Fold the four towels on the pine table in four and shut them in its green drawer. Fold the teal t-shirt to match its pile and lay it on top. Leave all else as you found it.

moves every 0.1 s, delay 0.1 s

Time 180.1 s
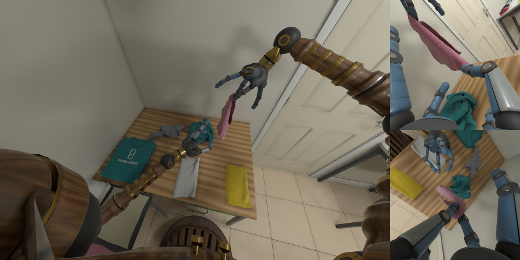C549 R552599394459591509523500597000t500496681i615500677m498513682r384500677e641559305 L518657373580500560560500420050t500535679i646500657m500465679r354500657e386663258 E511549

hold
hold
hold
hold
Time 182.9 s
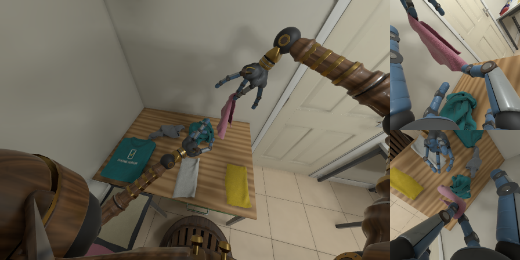C549 R552599394459591509523500597000t500496681i615500677m498513682r384500677e641559305 L518657373580500560560500420050t500535679i646500657m500465679r354500657e386663258 E511549

hold
hold
hold
hold
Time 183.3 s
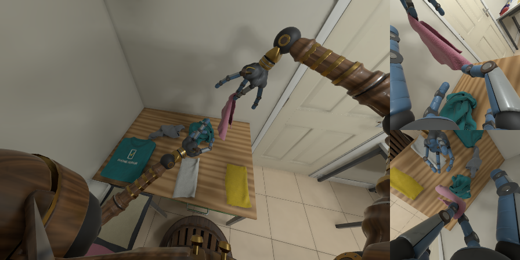C549 R552599394459591509523500597000t500496681i615500677m498513682r384500677e641559305 L518657373580500560560500420050t500535679i646500657m500465679r354500657e386663258 E511549

hold
hold
hold
hold
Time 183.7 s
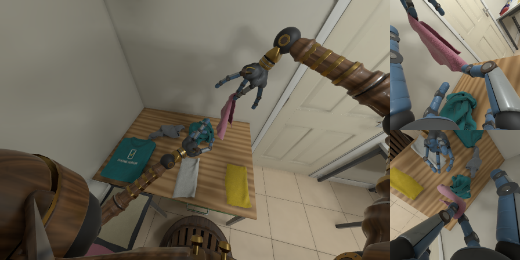C549 R552599394459591509523500597000t500496681i615500677m498513682r384500677e641559305 L518657373580500560560500420050t500535679i646500657m500465679r354500657e386663258 E511549

hold
hold
hold
hold
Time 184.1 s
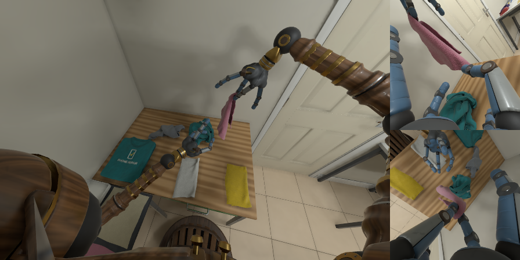C549 R552599394459591509523500597000t500496681i615500677m498513682r384500677e641559305 L518657373580500560560500420050t500535679i646500657m500465679r354500657e386663258 E511549

hold
hold
hold
hold
